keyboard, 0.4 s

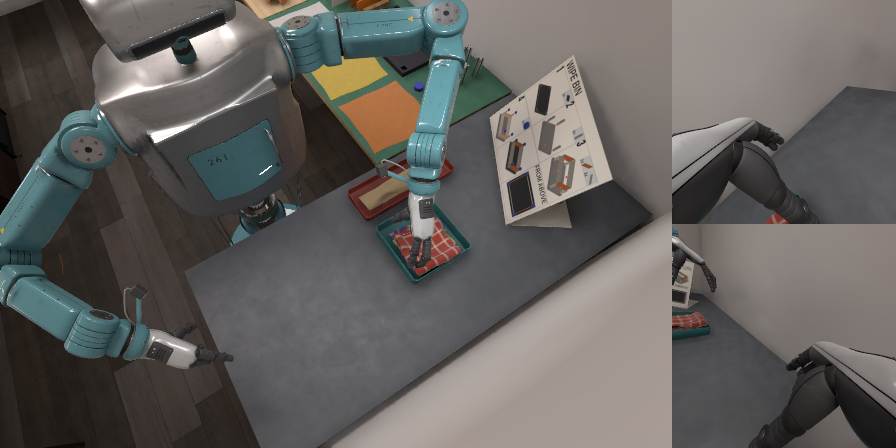R -311 810 118, 32 90 29, 80 -9 -59, 72, tips 15 -12 123, 15 105 124, 6 44 74. L 122 786 337, -25 97 -7, -29 -1 96, 96, tips 15 12 123, 21 -106 124, 4 -107 125. Base. Camera 1781, -4 90 44, 100 5 0

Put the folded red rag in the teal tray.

esc
